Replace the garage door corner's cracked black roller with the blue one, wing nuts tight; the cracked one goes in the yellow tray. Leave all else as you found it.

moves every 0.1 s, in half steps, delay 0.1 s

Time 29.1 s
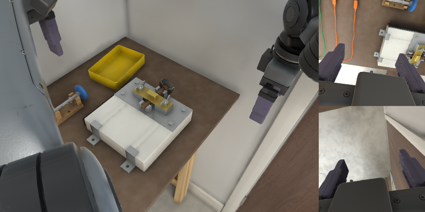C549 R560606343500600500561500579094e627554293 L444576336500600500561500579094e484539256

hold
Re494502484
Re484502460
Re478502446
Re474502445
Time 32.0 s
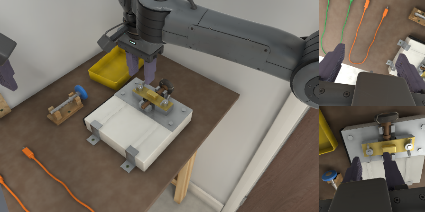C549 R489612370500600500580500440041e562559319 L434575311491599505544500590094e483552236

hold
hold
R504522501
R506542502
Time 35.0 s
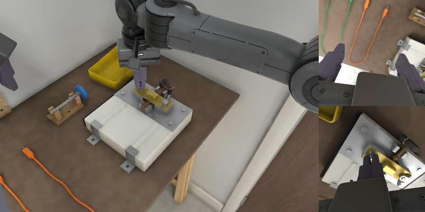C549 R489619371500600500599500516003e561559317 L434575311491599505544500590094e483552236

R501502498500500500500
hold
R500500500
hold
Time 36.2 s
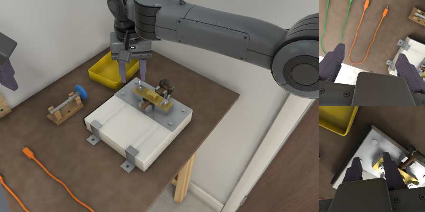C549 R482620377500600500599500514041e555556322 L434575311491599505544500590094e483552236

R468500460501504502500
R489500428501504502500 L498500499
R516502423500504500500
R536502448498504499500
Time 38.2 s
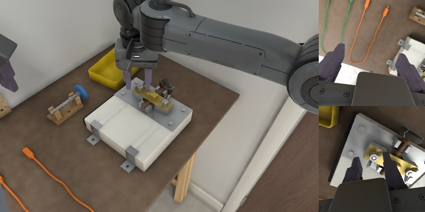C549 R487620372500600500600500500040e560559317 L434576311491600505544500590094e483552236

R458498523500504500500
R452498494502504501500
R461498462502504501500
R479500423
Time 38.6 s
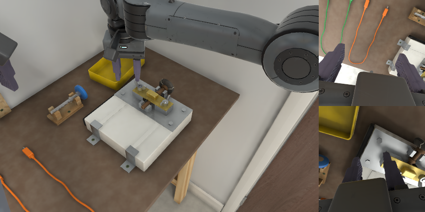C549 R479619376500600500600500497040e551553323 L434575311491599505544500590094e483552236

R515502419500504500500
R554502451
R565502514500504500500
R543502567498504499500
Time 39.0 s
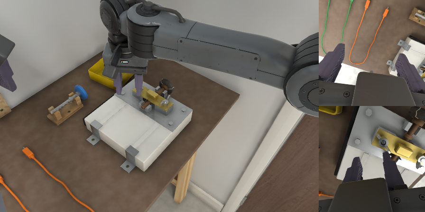C549 R484619364500600501600500495040e558558316 L434575311491599505544500590094e483552236

R506500581498504499500
R475496564500504500500
R459496528500504500500
R453498497500504500500
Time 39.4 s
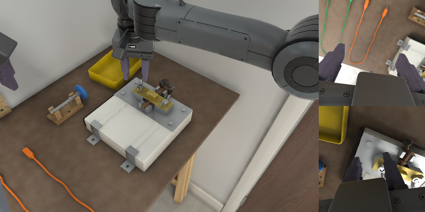C549 R484619378500600500600500492041e555556321 L434575311491599505544500590094e483552236

R459498463502504501500
R474500424502504501500
R509502419499504502500
R550502450499504502500
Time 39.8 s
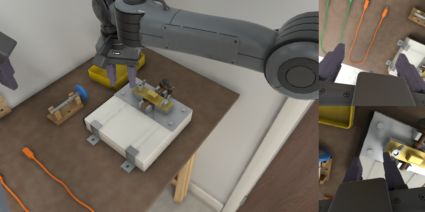C549 R477619368500600501599500489040e551554320 L434575311491599505544500590094e483552236

R561502499500504500500
R536502540
R514500546
R512498524
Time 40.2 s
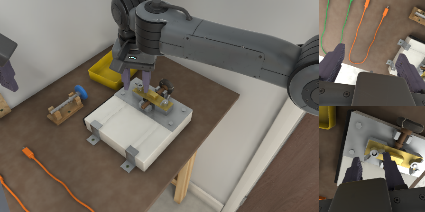C549 R487619369499600500599501487040e559559316 L434575311491600505544500590094e483552236

R516500503
hold
hold
hold
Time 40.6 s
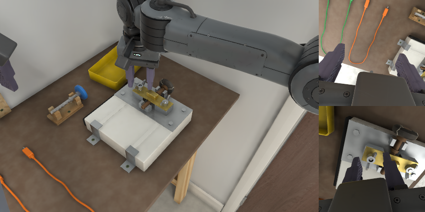C549 R489619370500600500599500487040e560559317 L434575311491599505544500590094e483552236

hold
R500500500500500500460
hold
hold
hold
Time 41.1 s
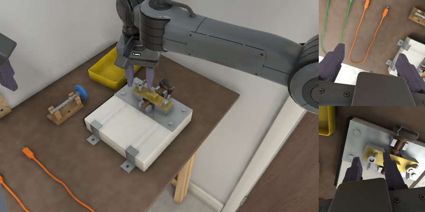C549 R489619371500600501599501487040e560559317 L434575311491599505544500590094e483552236

hold
hold
hold
hold
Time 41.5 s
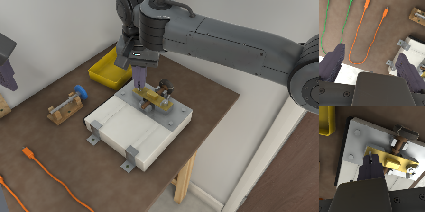C549 R489619371500600501599501487003e560559317 L434575311491599505544500590094e483552236

R500498500
R500494500
R500490500
R500490500
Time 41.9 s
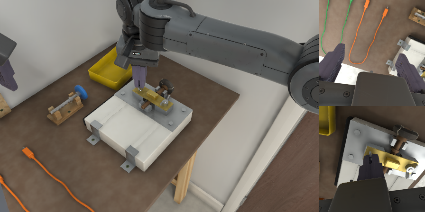C549 R489618371499600501599501487003e560559317 L434575311491599505544500590094e483552236

R500492500
hold
hold
hold
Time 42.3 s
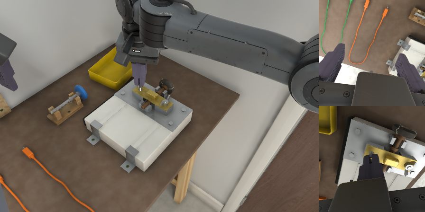C549 R489617371500600501599501487003e561559317 L434575311491599505544500590094e483552236

R500496500
R499492496
R490496478
R479504458
R469516441
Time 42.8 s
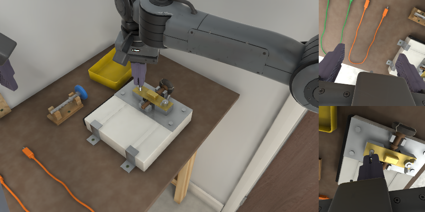C549 R488616369499600501599501487003e561559317 L434575311491599505544500590094e483552236

R468526437
R474536447498500499500
R480540461
R487532480
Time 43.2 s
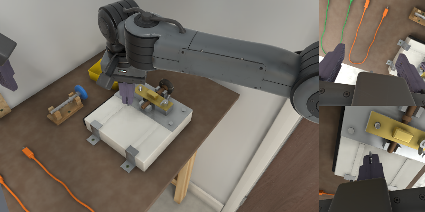C549 R481621356500600500599500487003e559559312 L434575311491599505544500590094e483552236

R495520494
hold
R502502501
hold
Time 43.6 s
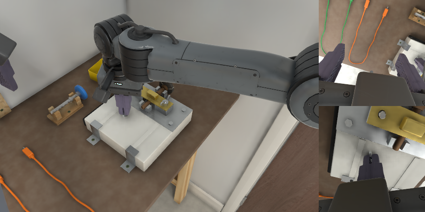C549 R480626354500600500599500487003e557559310 L434575311491599505544500590094e483552236

hold
R500502500500500500537
hold
hold
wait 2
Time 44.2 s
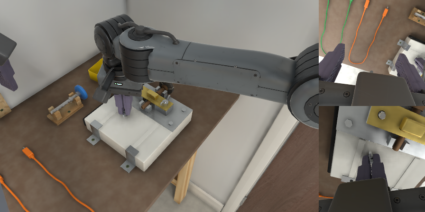C549 R480626354500600500599500487014e557559310 L434575311491599505544500590094e483552236

R500500500
hold
hold
R500492500
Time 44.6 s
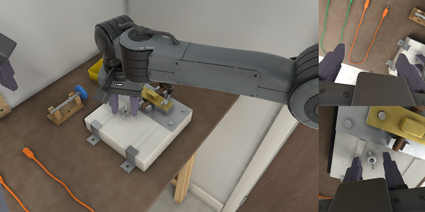C549 R480626354500600500599500487040e557559310 L434575311491599505544500590094e483552236

R500480500
R512470501500508500500
R532466505500522500500
R548468508501530498500
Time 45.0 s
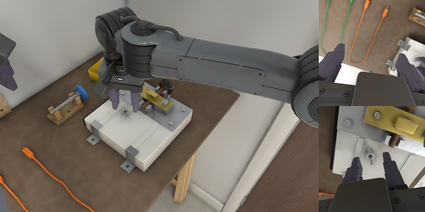C549 R482621354499600500598501482040e559559311 L434575311491599505544500590094e483552236

R555474510500534500500
R559480511498534499500
R562484510498534499500
R561490511500534500500
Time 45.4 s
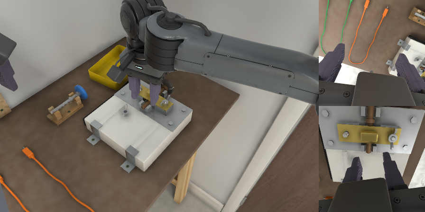C549 R494616356500600500591500458040e569562312 L434575311491599505544500590094e483552236

R560498509500534500500
R546508507501526498500
R520518504501512498500
R502522501
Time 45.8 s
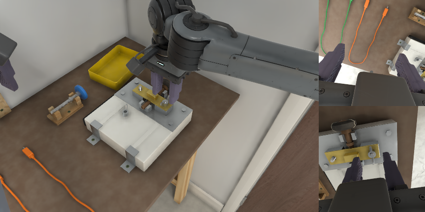C549 R505616358500600500579500439040e578563312 L434575311491600505544500590094e483552236

R498518499
R500512500
hold
hold
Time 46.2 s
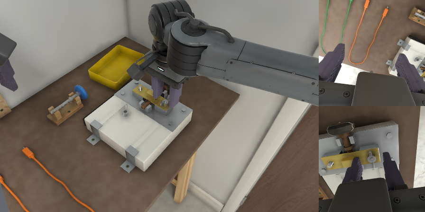C549 R505620358500600500579500439040e577564310 L434575311491599505544500590094e483552236

hold
R500500500500500500460
hold
hold
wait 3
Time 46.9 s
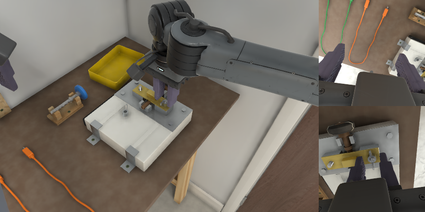C549 R505620358500600500579500439022e577564310 L434575311491599505544500590094e483552236

hold
hold
R500500500500476500500
R500500500500432500500
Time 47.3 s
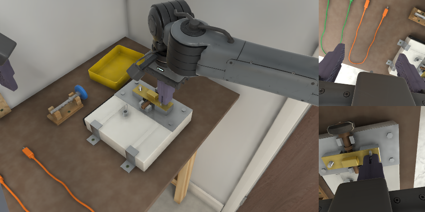C549 R505620358500600500579500439003e577564310 L434575311491599505544500590094e483552236

R500500500500402500500
R500500500500394500500
R500500500500418500500
R500500500500462500500
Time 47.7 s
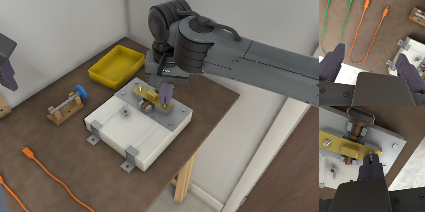C549 R505620358500600500600500499003e579564307 L434575311491599505544500590094e483552236

hold
hold
R500500500500500500537
hold
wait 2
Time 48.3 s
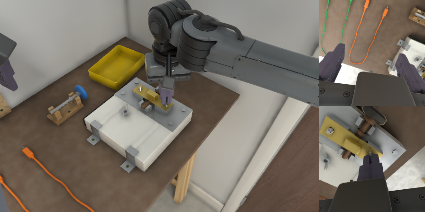C549 R505620358500600500599500516003e579564307 L434575311491599505544500590094e483552236

hold
hold
hold
hold
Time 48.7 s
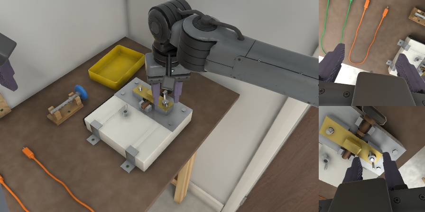C549 R505620358500600500599500516040e579564307 L434575311491599505544500590094e483552236

R501500496
R507500481
R518500468500498500500
R532502468
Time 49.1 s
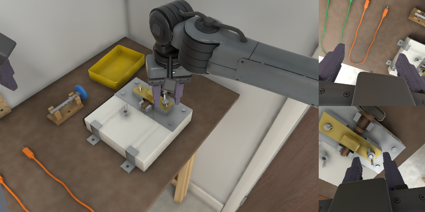C549 R506619355500600500599500516040e580564306 L434575311491599505544500590094e483552236

R545500482500498500500
R546500505500496500500
R540500528
R518500559501498498500
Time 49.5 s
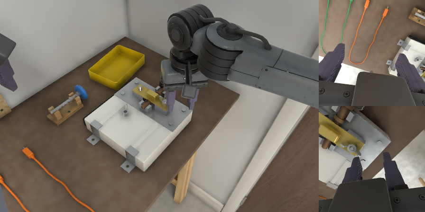C549 R515620353499600500598501519040e588565301 L434575311491599505544500590094e483552236

R492500579501498498500
R467498563500498500500
R454498528500498500500
R452500494500498500500
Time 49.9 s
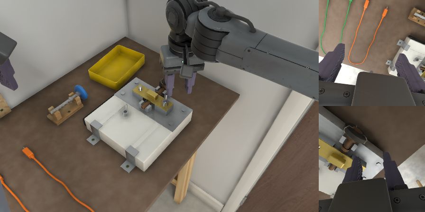C549 R512619366500600500598500520040e581564306 L434575311491599505544500590094e483552236

R458500471502498501500
R481500443502498501500
R511500424500496500500
R535502437
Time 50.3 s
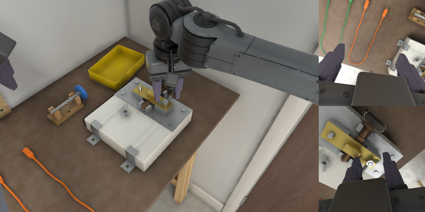C549 R506619358500600501597500522040e579564307 L434575311491599505544500590094e483552236

R546502472498498501500
R548500508498498499500
R540500534500496500500
R512500566
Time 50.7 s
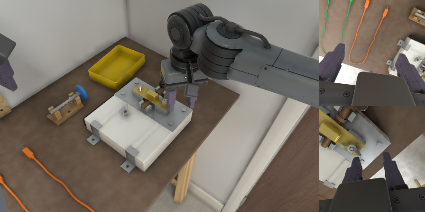C549 R515619354500600500597500525041e588565301 L434575311491599505544500590094e483552236

R478500583500498500500
R445498555501498498500
R433496501
R464498444502498501500
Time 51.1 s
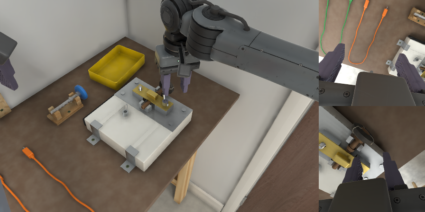C549 R509619366501600500596500527040e579564307 L434575312491599505544500590094e483552236

R502500415501496502500
R536502431500496500500
R548502470498496499500
R547500511
